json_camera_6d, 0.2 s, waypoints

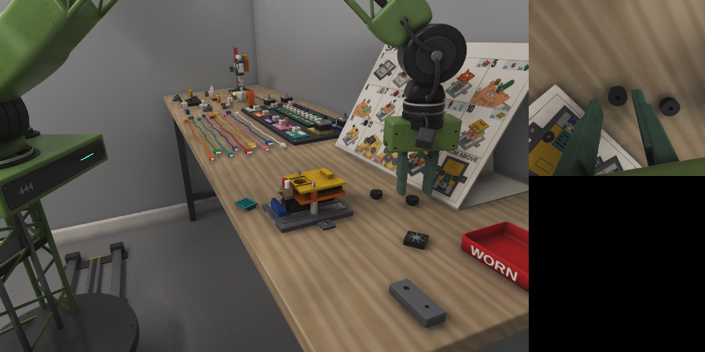R 272 31 647, 6 92 38, -100 4 7, 35. Base. Camera 317, -7 -92 -38
{"arm": {"position": [0.272, 0.031, 0.647], "rotation": [-0.055, 0.387, -0.921, -0.997, 0.036, 0.075], "gripper": 0.035}, "base": [0.000, 0.000, 0.000]}

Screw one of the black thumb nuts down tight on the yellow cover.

{"arm": {"position": [0.272, 0.041, 0.651], "rotation": [-0.056, 0.387, -0.920, -0.996, 0.036, 0.076], "gripper": 0.035}, "base": [0.000, 0.000, 0.000]}
